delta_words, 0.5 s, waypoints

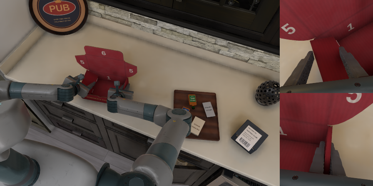R -83 1125 734, 18 58 79, 98 0 -22, 10. L -301 1072 737, 18 66 73, 84 28 -46, 66. Base. Camera 1151, 0 85 52, 100 1 0

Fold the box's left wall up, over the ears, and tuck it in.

R down 7 away 1 tipaway 2 ccw 1 close 1 L left 4 down 32 away 54 tipaway 3 ccw 14 tipright 19 close 43 B500500500
